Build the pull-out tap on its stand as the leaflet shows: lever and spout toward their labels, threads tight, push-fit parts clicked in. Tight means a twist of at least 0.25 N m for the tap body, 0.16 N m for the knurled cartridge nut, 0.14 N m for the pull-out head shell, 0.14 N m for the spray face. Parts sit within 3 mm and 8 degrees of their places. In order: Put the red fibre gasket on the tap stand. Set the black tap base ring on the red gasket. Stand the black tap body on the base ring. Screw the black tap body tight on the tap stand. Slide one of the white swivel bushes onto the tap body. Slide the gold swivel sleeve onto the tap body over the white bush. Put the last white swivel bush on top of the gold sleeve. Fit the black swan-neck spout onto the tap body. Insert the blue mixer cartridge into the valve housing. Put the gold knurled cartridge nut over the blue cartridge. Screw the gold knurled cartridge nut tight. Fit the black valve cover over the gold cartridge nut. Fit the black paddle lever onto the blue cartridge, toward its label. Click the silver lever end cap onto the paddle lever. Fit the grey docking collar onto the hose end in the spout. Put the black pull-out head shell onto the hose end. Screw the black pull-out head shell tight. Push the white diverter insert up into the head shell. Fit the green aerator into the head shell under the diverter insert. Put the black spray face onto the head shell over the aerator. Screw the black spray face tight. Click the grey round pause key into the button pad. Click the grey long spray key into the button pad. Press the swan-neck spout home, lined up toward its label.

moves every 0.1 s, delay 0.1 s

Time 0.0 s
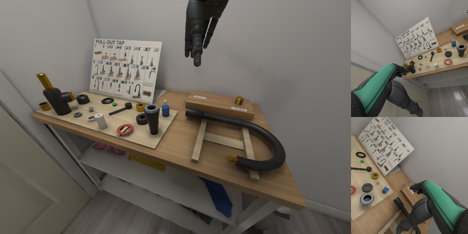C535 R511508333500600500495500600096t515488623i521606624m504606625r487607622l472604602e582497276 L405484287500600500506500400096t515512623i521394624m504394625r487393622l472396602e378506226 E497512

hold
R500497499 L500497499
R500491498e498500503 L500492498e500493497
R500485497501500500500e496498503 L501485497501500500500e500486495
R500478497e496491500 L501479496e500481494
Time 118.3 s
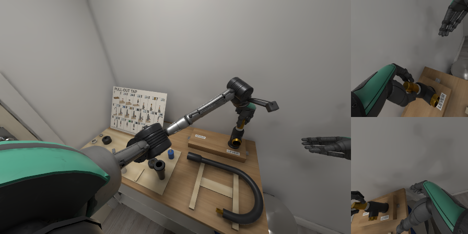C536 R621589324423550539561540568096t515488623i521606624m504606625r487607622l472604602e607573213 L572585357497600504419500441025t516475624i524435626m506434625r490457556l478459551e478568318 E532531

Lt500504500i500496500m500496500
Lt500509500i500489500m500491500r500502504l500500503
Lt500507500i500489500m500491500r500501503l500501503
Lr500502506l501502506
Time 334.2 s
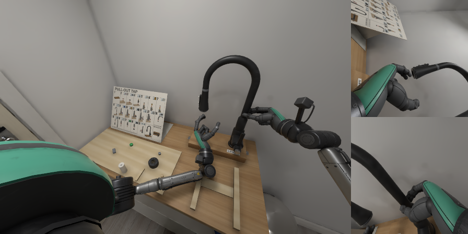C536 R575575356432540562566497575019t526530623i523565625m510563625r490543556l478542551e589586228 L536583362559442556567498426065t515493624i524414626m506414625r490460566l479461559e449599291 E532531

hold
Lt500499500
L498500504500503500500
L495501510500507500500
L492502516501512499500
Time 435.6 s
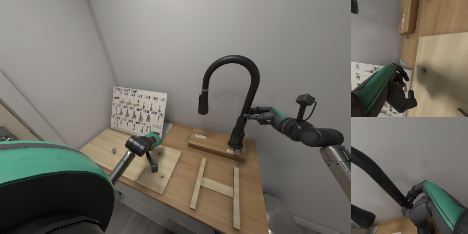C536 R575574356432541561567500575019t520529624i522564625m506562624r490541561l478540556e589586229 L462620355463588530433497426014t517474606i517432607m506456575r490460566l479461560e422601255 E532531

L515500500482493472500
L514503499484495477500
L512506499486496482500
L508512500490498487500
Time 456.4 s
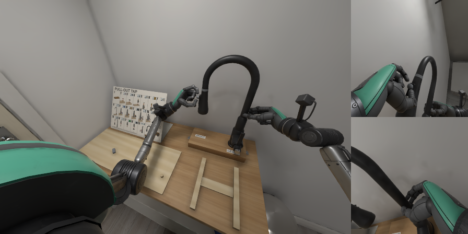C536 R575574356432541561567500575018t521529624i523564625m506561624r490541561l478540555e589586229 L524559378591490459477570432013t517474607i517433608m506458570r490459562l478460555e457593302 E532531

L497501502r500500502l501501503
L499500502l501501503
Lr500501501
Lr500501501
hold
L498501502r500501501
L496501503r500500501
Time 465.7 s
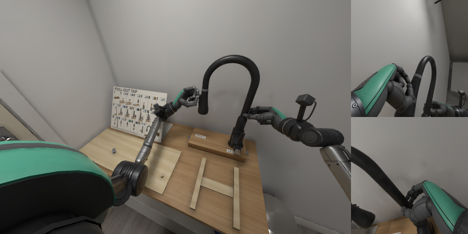C536 R575574356432541561567500575018t522529624i523563625m506561624r490541561l478540555e589586229 L525559377591490459477570432003t517467607i518439608m507457574r490460566l479461559e457593301 E532531

Lt501496497i501508497m500500499r500500499l500500499
Lt501490494i502513494m500500497r500500497l500500497
Lt501486492i503515491m500500497l501500497
Lm500500497r500500497
Lt501485492i503516491m500500497r500500497l501499498
Lm500500497l500500498
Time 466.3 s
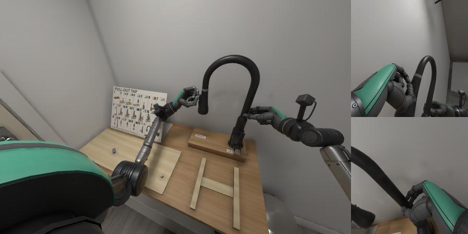C536 R575574356432541561567500575018t522529624i523563625m506561624r490541561l478540555e589586229 L525559377591490460477570432002t518466606i519441608m507457571r490460563l479461557e457593301 E532531

Lm500500497r500500497l500500498
Lm500500497l500500498
Lm500500497r500499497l500499498
hold
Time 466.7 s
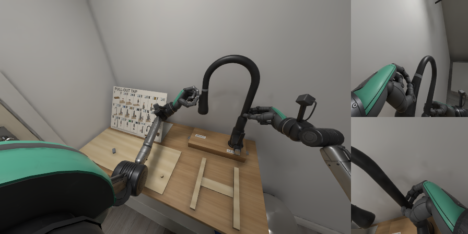C536 R575574356432541561567500575018t522529624i523563625m506561624r490541561l478540555e589586229 L525559377591490460477570432002t518466606i519441609m507457566r490460559l479460553e457593301 E532531

Lm500499498l500499498
Lr499499498
L499500501
L497500501
hold
L497500502
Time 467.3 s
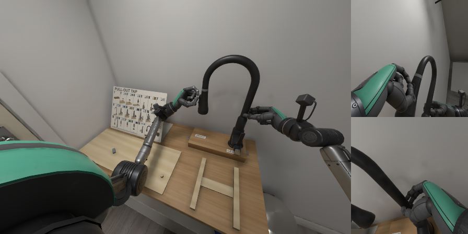C536 R575574356432541561567500575018t522529624i523563625m506561624r490541561l478540555e589586229 L525559377591491459477570432002t518466606i519441609m507456564r490458556l478459551e457593301 E532531

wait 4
L499500501t500492496i500508495r500499500
L501499500499500500500t500500499i500501500r500500499
Lt500501500i500499500r500501500
L498500501t501502500i501498500r500501500
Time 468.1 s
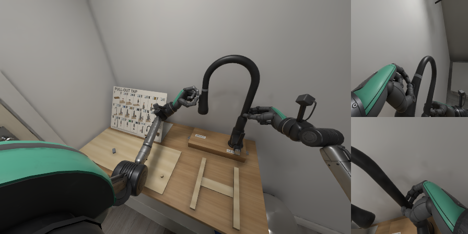C536 R575574356432541561567500575018t522529624i523563625m506561624r490541561l478540555e589586229 L525559377591490459477569432003t518467606i519441609m507456564r490458556l478459551e457593301 E532531

L489502503501500501500t500503501i500497500
L477505504501500503500t500503500i500497500r500499500e482499502
L468510503503499507500t499507501i499493499m500501504r500501502l500501503
L462515499505498512500t499504500m500500506r500500504
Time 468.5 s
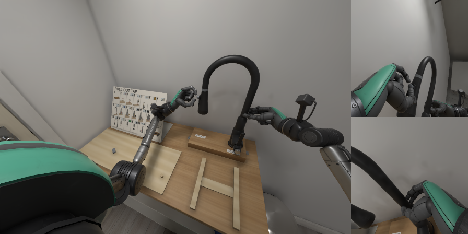C536 R575574356432541561567500575018t522529624i523563625m506561624r490541561l478540555e588586229 L521560377591493459476570432008t518469607i519438609m507456564r490459556l478459551e454593302 E532531

L457521495506498516500m500500506r500501504l501501506
L453525492507498519500i499499500m499500506
L449528491508498521500r500499504l500500504
L447528491509498522500m500500503r500499504l500500502
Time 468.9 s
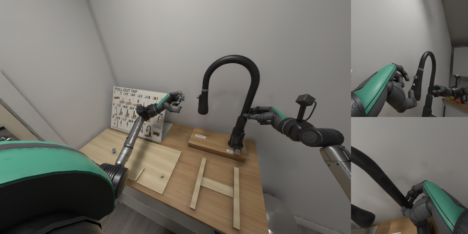C536 R575574356432541561567500575018t522529624i523563625m506561624r490541561l478540555e589586229 L504569375592516463463568437014t517474607i518432608m506456571r490460561l479461557e438593299 E532531

L445528491508498522500l500500502
L445528491508498522500r500500502
L445529491508499521500r500501501
L445528491507499521500r500501501
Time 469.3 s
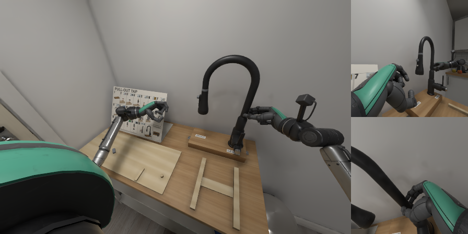C536 R575574356432541561567500575018t522529624i523563625m506561624r490541561l478540555e589586229 L481582371583548470445561443014t517474607i517432608m506456574r490459565l478461559e421590293 E532531

L445528492507498521500
L446528492507498521500
L446529492507499521500e473486483
L445529492506499522500
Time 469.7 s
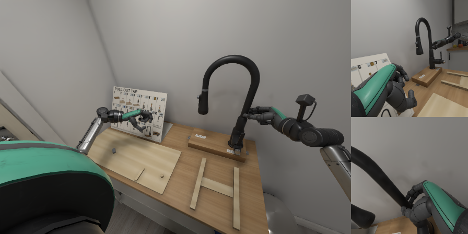C536 R575574356432541561567500575018t522529624i523563625m506561624r490541561l478540555e589586229 L458594368565573479430548447014t517474607i517432608m506456574r490460566l478461560e408586286 E532531

L445528492506498522500
L446527492507499522500
L446526492507499521500
L447524493506499521500
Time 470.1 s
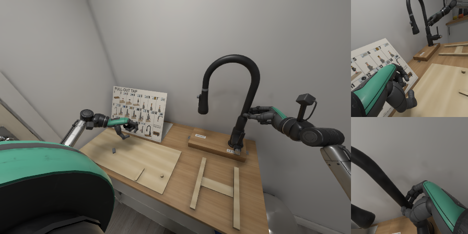C536 R575574356432541561567500575018t522529624i523563625m506561624r490541561l478540555e589586229 L434606364540591489419529449014t517474607i517432608m506456574r490460566l478461560e400580278 E532531

L451522493505500520500
L457520494504500517500
L465520496503500514500
L473521497503500511500
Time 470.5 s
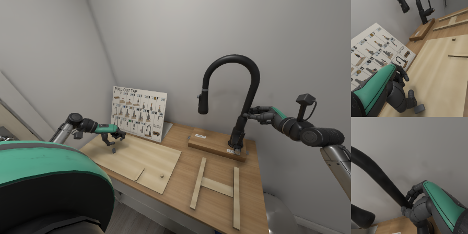C536 R575574356432541561567500575018t522529624i523563625m506561624r490541561l478540555e589586229 L413616361514599497414510449014t517474607i517432608m506456574r490460566l478461560e395578272 E532531

L483521498502500507500
L491519499501500504500
L497512501
hold
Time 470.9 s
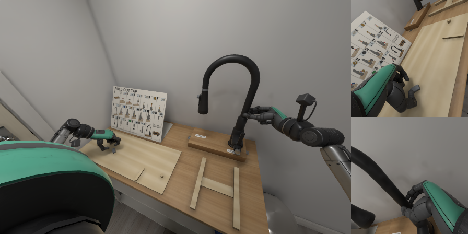C536 R575574356432541561567500575018t522529624i523563625m506561624r490541561l478540555e589586229 L404624360503600500414502449014t517474607i517432608m506456574r490460566l478461560e395578269 E532531

hold
hold
L499505501
L498511501500501500500
L498514501
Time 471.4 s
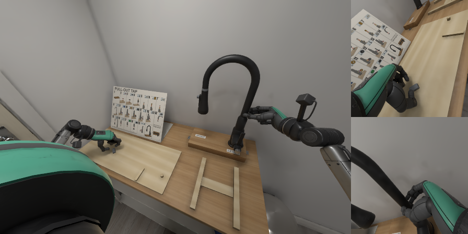C536 R575574356432541561567500575018t522529624i523563625m506561624r490541561l478540555e589586229 L404625360502600500414502449014t517474607i517432608m506456574r490460566l478461560e395578269 E532531

L499515501500501501500
L499513501500501501500
L500511501
L500507501
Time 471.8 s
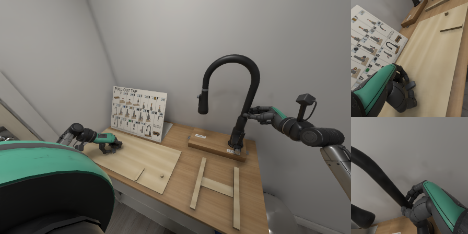C536 R575574356432541561567500575018t522529624i523563625m506561624r490541561l478540555e589586229 L404631360501600500413501451014t517474607i517432608m506456574r490460566l478461560e396579270 E532531

hold
hold
Lt500495499i500505500
hold
Lt500496500
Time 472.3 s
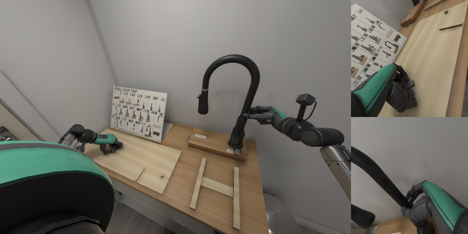C536 R575574356432541561567500575018t522529624i523563625m506561624r490541561l478540555e589586229 L404632360501600500413501451010t517471606i517435608m506456574r490460566l478461560e396580270 E532531

Li500505500
Lt500499500
Lt500498500i500505500
Lt500497500i500505500
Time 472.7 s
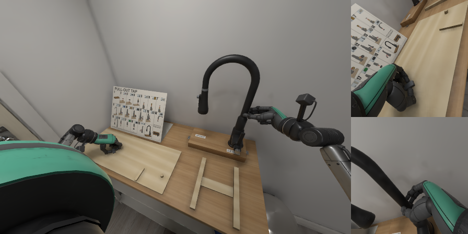C536 R575574356432541561567500575018t522529624i523563625m506561624r490541561l478540555e589586229 L404632360501600500413501451006t517468606i518439608m506456574r490460566l478461560e396580270 E532531

Lt501500500i500501500
Lt500499499i500502499m500500499r500500499l500500499
Lt501496498i501504498m500500497r500500497l501500497
Lt500496498
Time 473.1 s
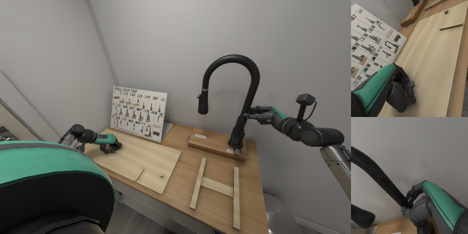C536 R575574356432541561567500575018t522529624i523563625m506561624r490541561l478540555e589586229 L404632360501600500413501451005t518468607i518440608m507456574r490460566l478461559e396580270 E532531

Lt500495498i501505498m500500497r500500497l501499497
Lm500500497r500500497
Lm500500497r500500497l500500498
Lm500500497r500500497l500500498
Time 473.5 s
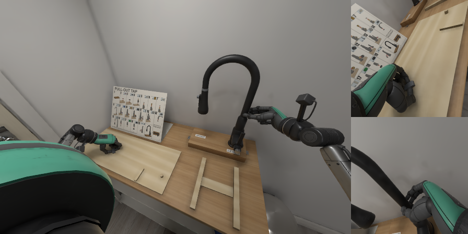C536 R575574356432541561567500575018t522529624i523563625m506561624r490541561l478540555e589586229 L404632360501600500413501451003t518467606i518441607m507456570r490460562l479460556e396580270 E532531

hold
Lm500500497r500499497l500499498
hold
L499500501m500500497l500499498
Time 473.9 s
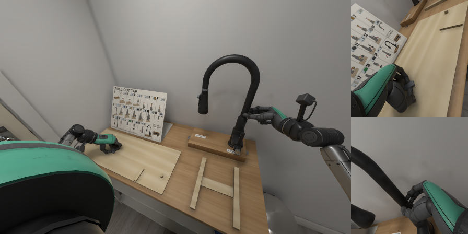C536 R575574356432541561567500575018t522529624i523563625m506561624r490541561l478540555e589586229 L404632360501600500413501451003t518467606i518441607m507456565r490459557l479459553e396580270 E532531

L499498501m500499498r499499499
L500495502
L500492502e496494501
L500490501r500498499
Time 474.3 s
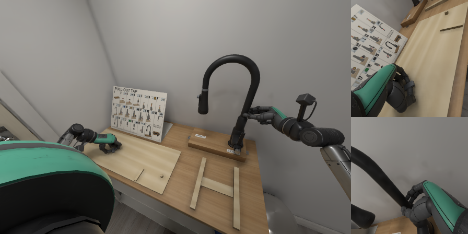C536 R575574356432541561567500575018t522529624i523563625m506561624r490541561l478540555e589586229 L404631360501600500413501451004t517467606i518441608m507455563r490458557l478459552e396579270 E532531

L499488501
L500490501
hold
hold
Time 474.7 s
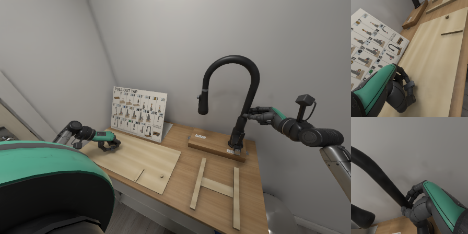C536 R575574356432541561567500575018t522529624i523563625m506561624r490541561l478540555e589586229 L404627360501600500413501451004t517467606i518441608m507455563r490457556l478459551e395578270 E532531

L499501501
hold
L503497502499500499500t501493497i501507497
L510490503497499497500t501491496i501509496
L519484504495497494500i502509495
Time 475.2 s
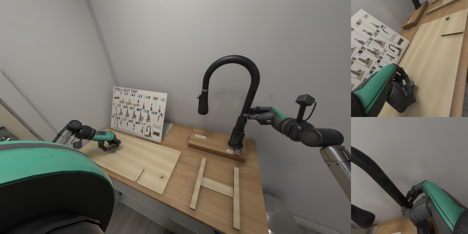C536 R575574356432541561567500575018t522529624i523563625m506561624r490541561l478540555e589586229 L405625360502600499413501451004t517467606i518441608m507455563r490457556l478459551e395577270 E532531

L527483505493495491500i502510495
L535483507491493488500
L542482509489492486500
L547480509488492485500
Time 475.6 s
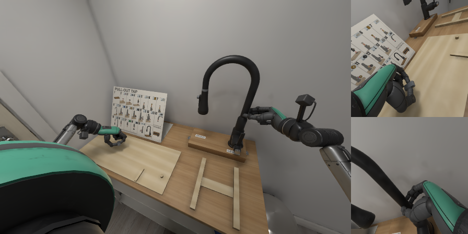C536 R575574356432541561567500575018t522529624i523563625m506561624r490541561l478540555e589586229 L418618362516598489418507444004t517467606i518441608m507455563r490457556l478459551e396578273 E532531

L551478509488491484500
L553476509487491483500
L553476510487491483500
L553476510487491484500e510505513
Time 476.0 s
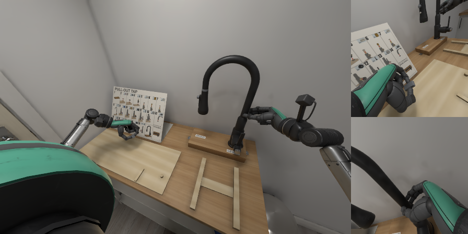C536 R575574356432541561567500575018t522529624i523563625m506561624r490541561l478540555e589586229 L441607365540588475428514432004t517467606i518441608m507455563r490457556l478459551e399580279 E532531

L553476510488491484500e510506511
L553475510488491483500
L553475510487491483500
L553475510487491483500
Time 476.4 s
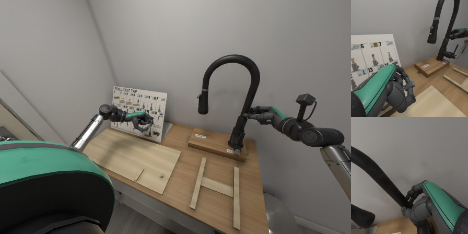C536 R575574356432541561567500575018t522529624i523563625m506561624r490541561l478540555e589586229 L464596368562571467440516422004t517467606i518441608m507455563r490457556l478459551e404582285 E532531

L552476511487491483500
L552476511487491483500
L553476511487491483500
L552476511487491483500
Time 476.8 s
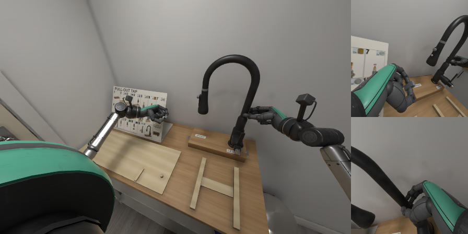C536 R575574356432541561567500575018t522529624i523563625m506561624r490541561l478540555e589586229 L489583372582544464455511412004t517467606i518441608m507455563r490457556l478459551e414587291 E532531

L550476512486491483500
L547477511487492484500
L542480510488492485500
L537484508490493488500
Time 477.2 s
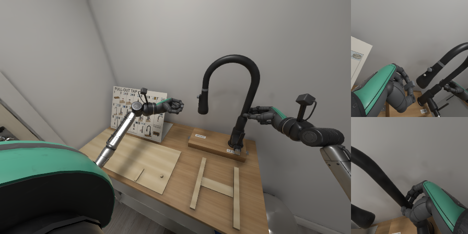C536 R575574356432541561567500575018t522529624i523563625m506561624r490541561l478540555e589586229 L510572376593518467466503406004t517467606i518441608m507455563r490457556l478459551e425591295 E532531

L532488506492495490500
L526491503494496493500
L521495501496497495500
L513498500
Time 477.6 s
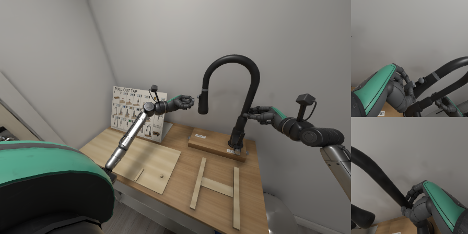C536 R575574356432541561567500575018t522529624i523563625m506561624r490541561l478540555e589586229 L522567378596505471471498404004t517467606i518441608m507455563r490457556l478459551e432593297 E532531

L506500500
hold
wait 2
L499501502
L499501503
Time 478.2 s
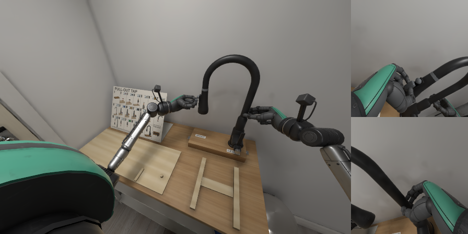C536 R575574356432541561567500575018t522529624i523563625m506561624r490541561l478540555e589586229 L524567377596504472472498404004t517467606i518441608m507455563r490457556l478459551e433593296 E532531

hold
L500501502
L501501501
L503501500
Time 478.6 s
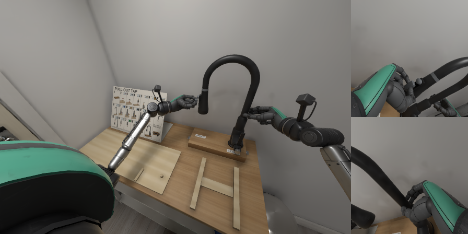C536 R575574356432541561567500575018t522529624i523563625m506561624r490541561l478540555e589586229 L524567378596504472472498404004t517467606i518441608m507455563r490457556l478459551e433593297 E532531

L503501500
L503501500
L502501500
L502500500
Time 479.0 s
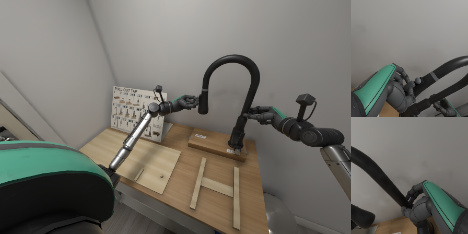C536 R575574356432541561567500575018t522529624i523563625m506561624r490541561l478540555e589586229 L525567377596504472472498404004t518467606i518441608m507455563r490457556l478459551e434593297 E532531

hold
hold
L499501501500501500500t501493497i501508496
L498501502t500498499i500503499
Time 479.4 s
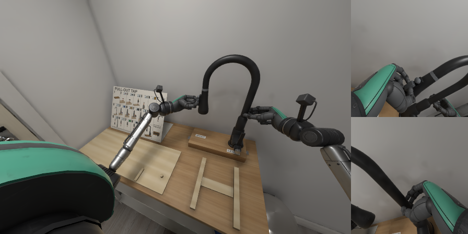C536 R575574356432541561567500575018t522529624i523563625m506561624r490541561l478540555e589586229 L525567377596504471471498404004t518467606i518441608m507455563r490457556l478459551e434593297 E532531

Lt500501500i500499500
Lt500502500
L496501502t500502500i500498500
L494501503t500503500i500498499
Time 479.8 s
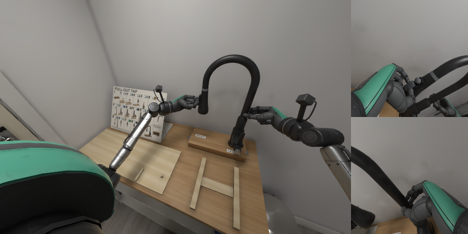C536 R575574356432541561567500575018t522529624i523563625m506561624r490541561l478540555e589586229 L525567377596504471471498404006t518469606i518439608m507455563r490457556l478459551e433593297 E532531

L492500504i500497500
L492500504t500501500i500497500m500501504r500502504l500501502
L492501504m500501507r500501503l501502505
L493501504m500501507r500502506l500501504
